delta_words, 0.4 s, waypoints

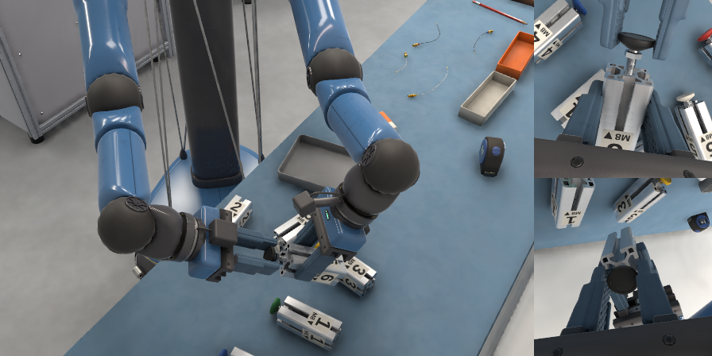R -1 712 507, 84 52 15, -6 -18 98, 29. L 53 736 516, -50 86 -8, -16 0 99, 40. Camera 870, 0 73 69, 100 0 0

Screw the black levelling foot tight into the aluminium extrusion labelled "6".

R right 1 up 2 away 1 tipaway 47 cw 28 tipleft 8 close 2 L right 0 tipaway 0 close 10
